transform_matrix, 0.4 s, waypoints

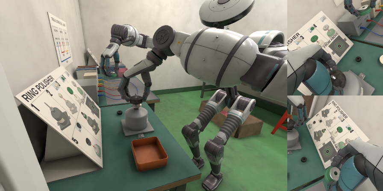R 700 -300 202, -1 0 -100, 90 44 -1, 43, tips 22 24 153, 34 88 155, 9 88 154. L 700 0 153, 1 -1 -100, -79 62 -1, 48, tips 22 -23 153, 30 -92 155, 6 -91 155. Camera 956 474 373, -49 -79 -37, -85 53 1
right matrix: -0.439 0.899 -0.006 0.700 0.899 0.439 -0.003 -0.300 0.000 -0.006 -1.000 0.202; gripper: 0.043; thumb: 0.022 0.024 0.153; index: 0.034 0.088 0.155; middle: 0.009 0.088 0.154
left matrix: -0.617 -0.787 0.007 0.700 -0.787 0.617 -0.007 0.000 0.001 -0.010 -1.000 0.153; gripper: 0.048; thumb: 0.022 -0.023 0.153; index: 0.030 -0.092 0.155; middle: 0.006 -0.091 0.155

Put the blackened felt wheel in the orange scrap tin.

right matrix: -0.439 0.898 -0.005 0.699 0.898 0.439 -0.003 -0.300 0.000 -0.006 -1.000 0.203; gripper: 0.028; thumb: 0.023 0.040 0.150; index: 0.033 0.079 0.153; middle: 0.009 0.082 0.152
left matrix: -0.625 -0.781 0.004 0.701 -0.781 0.625 -0.008 0.003 0.004 -0.008 -1.000 0.208; gripper: 0.033; thumb: 0.023 -0.037 0.151; index: 0.030 -0.083 0.153; middle: 0.006 -0.085 0.153
